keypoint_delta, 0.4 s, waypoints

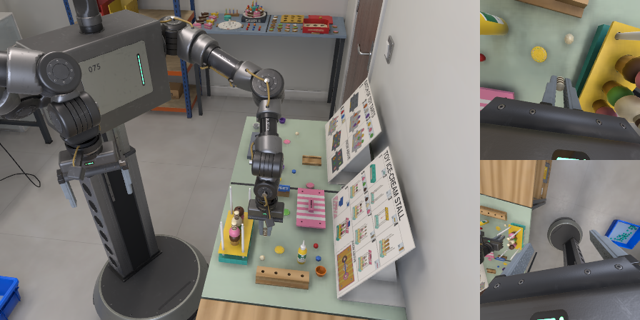R -321 583 621, 0 100 0, -94 0 -34, 110. L 66 967 842, 0 100 0, -99 0 16, 14. Base. Camera 1019, -1 62 78, 100 2 0

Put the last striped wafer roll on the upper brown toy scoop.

R500500500 L443376531514501499486501503 B500500500
